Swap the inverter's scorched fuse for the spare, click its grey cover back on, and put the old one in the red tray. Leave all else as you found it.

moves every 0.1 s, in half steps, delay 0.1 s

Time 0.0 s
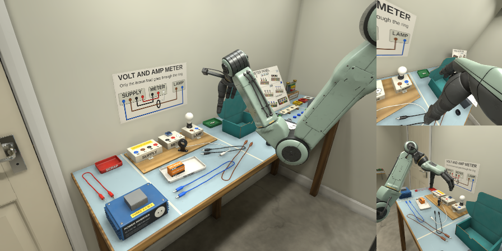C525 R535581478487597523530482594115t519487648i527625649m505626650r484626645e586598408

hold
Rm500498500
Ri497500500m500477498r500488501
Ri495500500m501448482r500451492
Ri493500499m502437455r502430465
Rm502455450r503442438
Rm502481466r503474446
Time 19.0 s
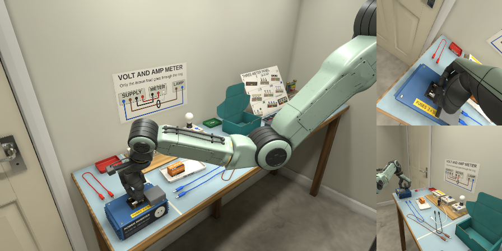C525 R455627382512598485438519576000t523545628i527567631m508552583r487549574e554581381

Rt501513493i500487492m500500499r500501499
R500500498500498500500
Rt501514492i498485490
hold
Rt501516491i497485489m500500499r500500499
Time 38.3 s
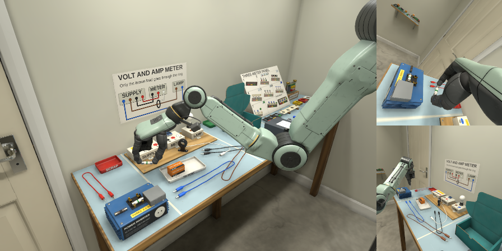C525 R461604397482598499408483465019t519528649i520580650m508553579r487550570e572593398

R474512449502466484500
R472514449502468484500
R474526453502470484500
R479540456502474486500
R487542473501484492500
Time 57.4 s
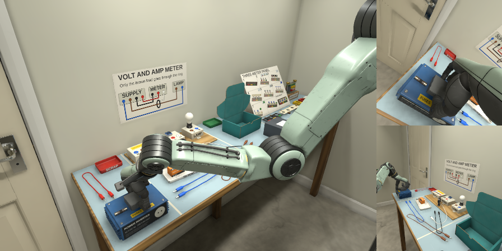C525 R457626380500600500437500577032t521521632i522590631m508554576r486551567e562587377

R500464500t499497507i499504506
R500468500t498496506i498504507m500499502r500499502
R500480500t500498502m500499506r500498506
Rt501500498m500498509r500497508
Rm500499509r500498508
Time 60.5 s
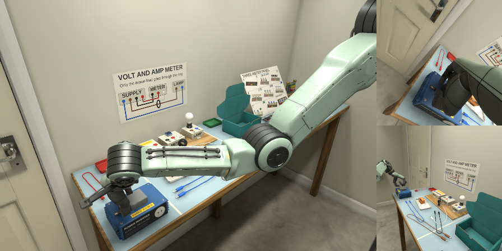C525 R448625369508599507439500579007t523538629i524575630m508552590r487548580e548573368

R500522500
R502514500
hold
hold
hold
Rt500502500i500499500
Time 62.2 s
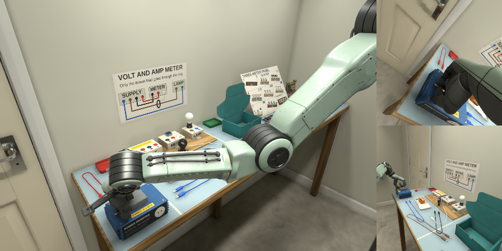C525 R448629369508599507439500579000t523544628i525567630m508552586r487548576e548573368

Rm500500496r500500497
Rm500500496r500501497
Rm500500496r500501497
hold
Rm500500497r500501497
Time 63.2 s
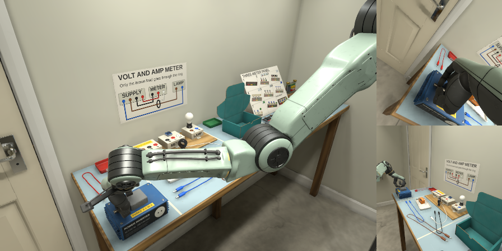C525 R448624369507600507439499579000t522544628i525567630m508553577r487550568e549574369

R518450502500486516500
R525462503501482522500
R527472503501480526500
R527476503501478528500
R527478503499478528500
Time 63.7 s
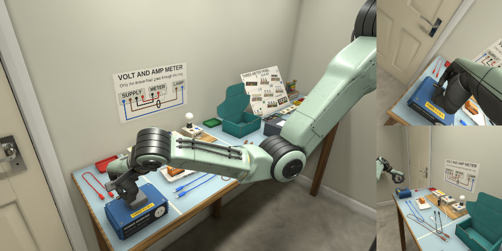C525 R453612370486599506428486568000t522544628i525567631m508554576r486552567e565588373

R527480503499478526500
R527480505501478526500
R527478505499480528500
R527478505499480528500
R527480505499478528500
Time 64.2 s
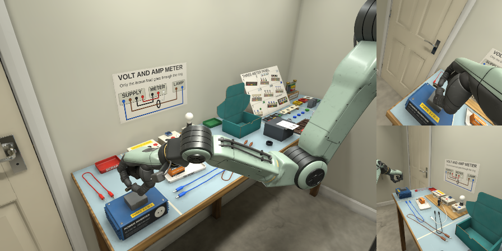C525 R459605370460592501422466553000t522544628i525567631m508554576r486552567e585599380

R525482505499478528500
R523484503499480526500
R514490502500488516500
hold
hold
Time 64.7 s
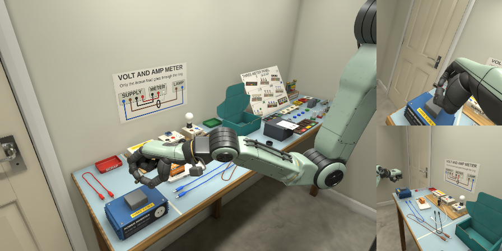C525 R464600371443582493423450540000t522544628i525567631m508554576r486552567e598602385

hold
R500498500
B503500500
B513500500
B527500500
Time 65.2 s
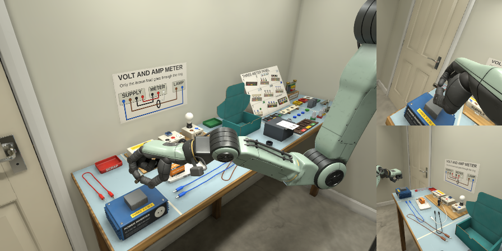C525 R463600371443582493424450540000t522544628i525567631m508554576r486552567e597602386

B538500500
B543500500
B541500500
B533500500
R505498495 B519500500
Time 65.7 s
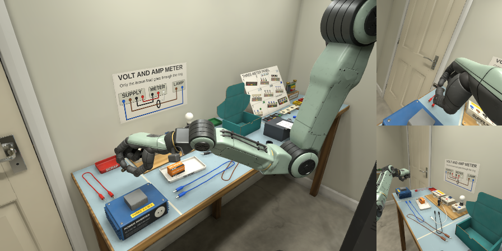C525 R447601388443582493423450541000t522544628i525567631m508554576r486552567e582602401

hold
hold
hold
hold
hold
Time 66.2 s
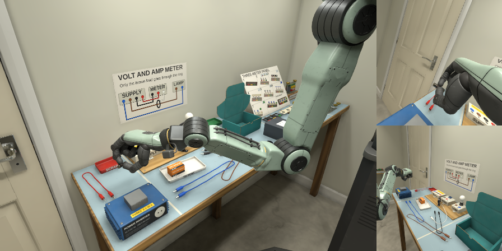C525 R447600388443582493423450540000t522544628i525567631m508554576r486552567e581602402

hold
hold
hold
R487506522506496499500
R471514546512490501500
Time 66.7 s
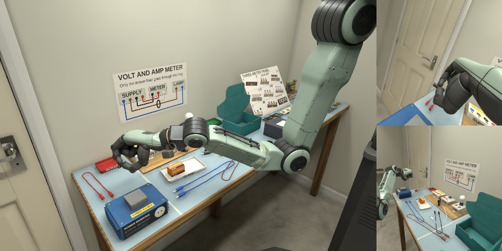C525 R446601389443582494423450540000t522544628i525567631m508554576r486552567e580602403

R460520565516486500500
R453524576520484498500
R450524583522484497500
R448524583524484497500
R448526583525482493500
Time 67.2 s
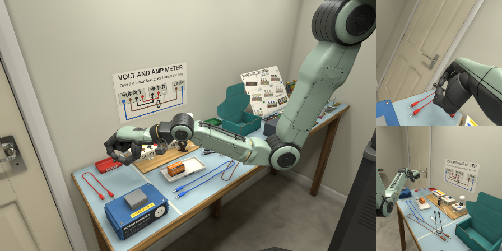C525 R434607409445584501418446519000t522544628i525567631m508554576r486552567e571600408

R448526583525482489500
R447524581525484487500
R449522577526484485500
R454520570526484481500
R456518566524486479500
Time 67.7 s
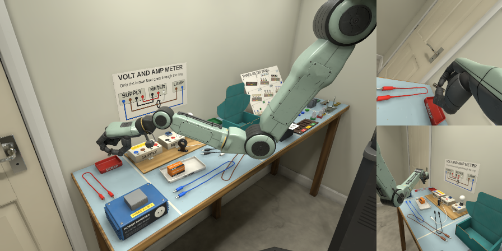C525 R419614432455588513411456492000t522544628i525567631m508554576r486552567e553592417

R457520564524486479500
R459524559524488479500
R466538549520490481500t501505498i502493495
R476550535514492486500
R486548520509496493500
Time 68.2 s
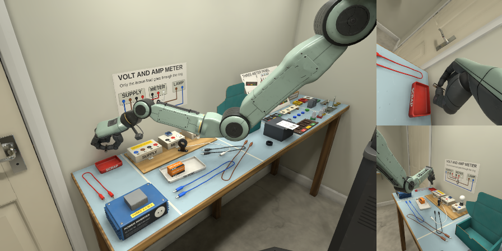C525 R409623448470591527406477474000t523544628i525567630m508554576r486552567e536579424

R495536507
R500522500
hold
R502500500500500500500
hold
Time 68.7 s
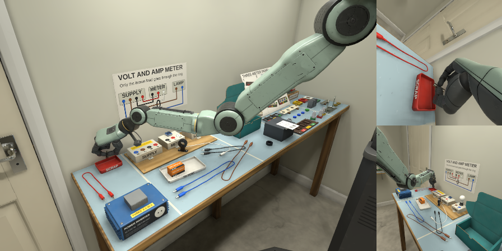C525 R408630450472591530406480472000t523544628i526567630m508554576r486552567e535578425

hold
hold
R498514496
R495528495
R496530497
R498526498
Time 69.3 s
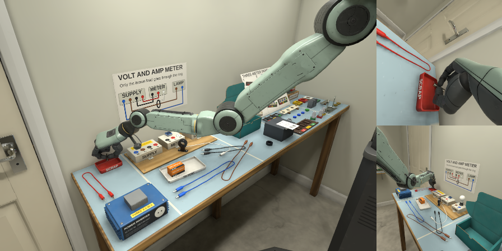C525 R407634450472591530406480472000t523544628i526567630m508554576r486552567e534577425

R502524498
R502522498
R500520500
R500518500
hold
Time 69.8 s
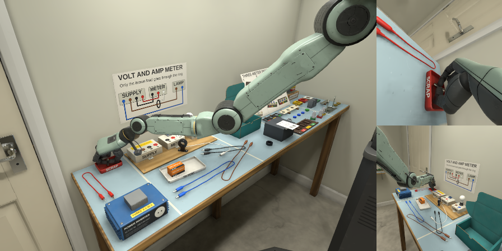C525 R407641449472591530406480472000t523544628i526567630m508554576r486552567e533576425

hold
hold
hold
hold
hold
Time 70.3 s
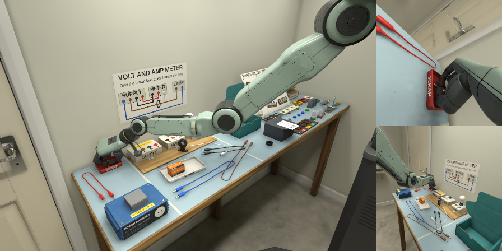C525 R407641449472591530406480472000t523544628i526567630m508554576r486552567e533576425

hold
Rt500504499i500495497
Rt500501500i500498499
Rt500499500i500501500
hold
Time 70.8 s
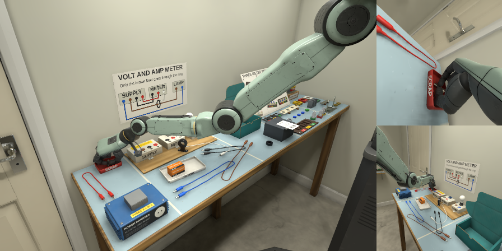C525 R407641449472591530406480472000t523543629i525567630m508554576r486552567e533576425

Rt500499500i500501500
Rt500499500i500501500
Rt500498500i500503500m500499503r500499502
Rt500499500m500499506r500498505
R500498500r500498505
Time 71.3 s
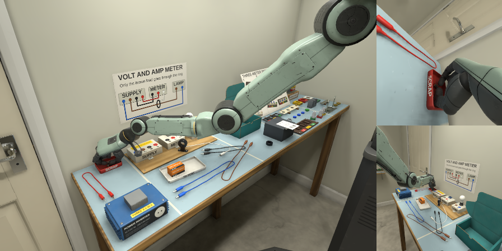C525 R407641449472591530406480472001t523542628i525570630m508553579r487551570e533576425

R500480500
R500460500i499501500m500499504r500499504
R500454500m500499505r500499505
R502462500m500500505r500499505
R500478502m500500504
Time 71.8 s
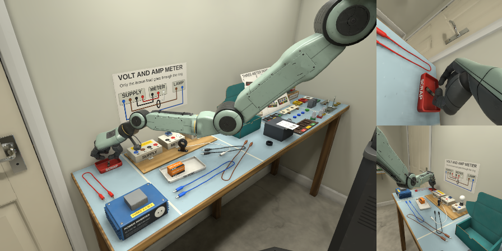C525 R407632449471591530406480472002t523541628i524572630m508552587r487549577e534578424

Rr500500502
hold
Rr500500501
R502494500t500498500i500502500
R508476497498500502500t499494500i499505500
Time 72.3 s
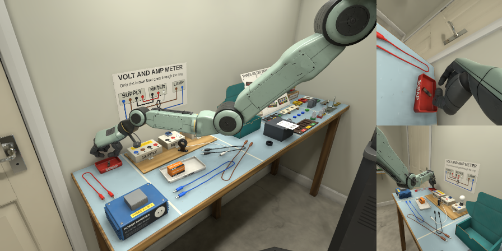C525 R407630450472591530406480472002t523541628i524572630m508552589r487549579e534578424

R516458496497500504500t500491501i499508500m500500501
R534452494493502509500t500489501i499510500
R551456492489502511500t500489501i499511500
R561458490488502514500t499489502i498511502
R569458487486504518500t499491504i498509505
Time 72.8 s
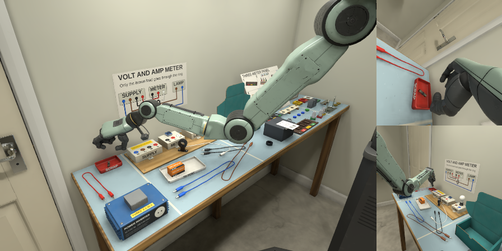C525 R418618447463590523408469475025t522525630i522587631m508552590r487549579e547588423

R575458487486504518500t499494504
R575458487486504518500
R571460485484504518500t499499501
R559468489488504516500
R541478493491502511500
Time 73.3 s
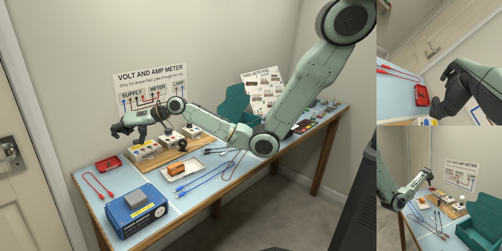C525 R437607443449585514414451484034t521520634i521593635m508552590r487549579e569599418

R522490495495500505500
hold
hold
hold
hold
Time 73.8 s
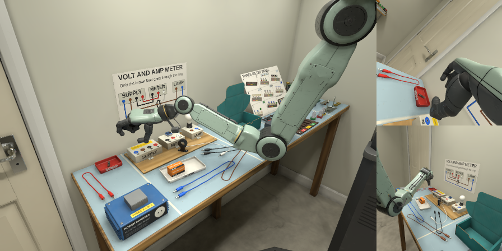C525 R439605443447584512415449485034t520520634i521593635m508552590r487549579e572600418

hold
hold
hold
hold
hold
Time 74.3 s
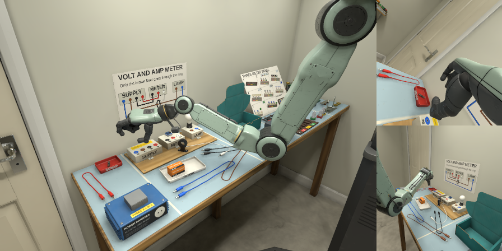C525 R439605443447584512415449485034t520520634i521593635m508552590r487549579e571600418

hold
hold
hold
hold
hold
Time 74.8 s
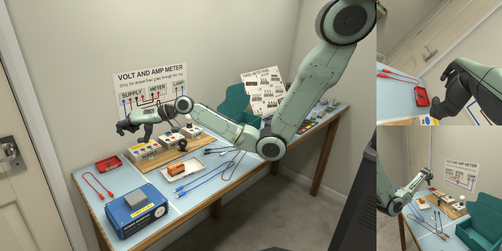C525 R439605443447584512415449485034t520520634i521593635m508552590r487549579e571600418

done
